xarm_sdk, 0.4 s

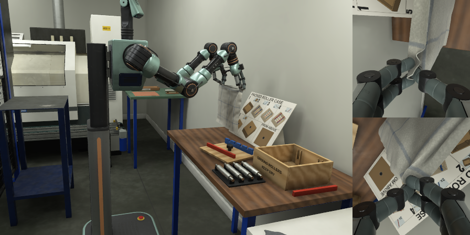R 687 -127 323, 43 -2 -90, 65 70 29, 0, tips 0 -5 144, 12 1 147, -12 2 146. L 688 130 323, 41 2 -91, -91 1 -41, 0, tips 0 7 146, 12 -4 148, -12 -2 147. Base. Camera -140 -1494 525, 30 92 -24, 95 -30 3
right.set_servo_cartesian([687.3, -126.7, 323.4, 161.9, 18.4, 131.1])
right.set_gripper_position(0)
right.move_thumb(0.0, -5.2, 144.3)
right.move_index(11.5, 1.1, 146.7)
right.move_middle(-11.5, 1.8, 146.1)
left.set_servo_cartesian([687.9, 129.9, 322.7, -155.6, 1.2, -89.8])
left.set_gripper_position(0)
left.move_thumb(0.0, 6.9, 146.1)
left.move_index(11.5, -3.6, 148.1)
left.move_middle(-11.5, -1.7, 147.0)
base.move(0.0, 0.0, 0.0)

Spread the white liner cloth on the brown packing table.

right.set_servo_cartesian([687.2, -126.9, 323.5, 162.0, 18.4, 131.2])
right.move_thumb(0.0, 5.4, 139.0)
right.move_index(11.5, -9.2, 141.6)
right.move_middle(-11.5, -6.6, 142.0)
left.set_servo_cartesian([687.9, 130.1, 322.9, -155.6, 1.3, -89.8])
left.move_thumb(0.0, -1.2, 142.4)
left.move_index(11.5, 4.8, 144.3)
left.move_middle(-11.5, 4.0, 144.4)
base.move(0.2, 0.1, 0.0)
